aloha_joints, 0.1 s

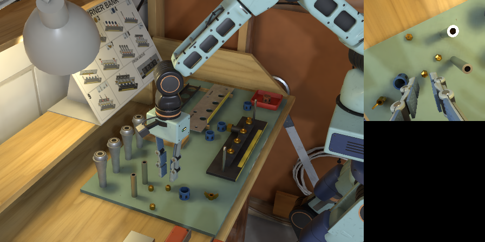R joints -41 47 -5 90 6 44 -47, 469 335 77, 0 0 -100, 99 -17 0, 24. Torso joints 378. Base. Camera 55 1199 835, 34 -78 -53, -91 -41 2
[-0.717, 0.823, -0.095, 1.563, 0.101, 0.763, -0.825, 0.17, 0.378, 0.000, 0.000, 0.000]

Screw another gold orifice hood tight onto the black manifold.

[-0.717, 0.829, -0.096, 1.564, 0.103, 0.754, -0.821, 0.17, 0.377, 0.000, 0.000, 0.000]
